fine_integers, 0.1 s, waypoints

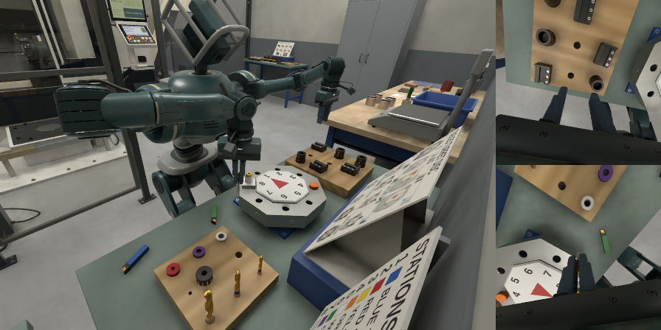R 353 -178 985, 0 -1 -100, -79 -61 1, 5. L 387 337 1038, 0 0 -100, -14 -99 0, 36. Base. Camera 687 -593 1350, -51 69 -51, 79 61 4
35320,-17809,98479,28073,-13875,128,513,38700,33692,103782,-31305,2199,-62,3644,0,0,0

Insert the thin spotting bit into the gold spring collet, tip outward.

33652,-12101,99050,28168,-13981,48,0,38722,33719,103745,-31342,2228,-119,3644,-63,-22,-2
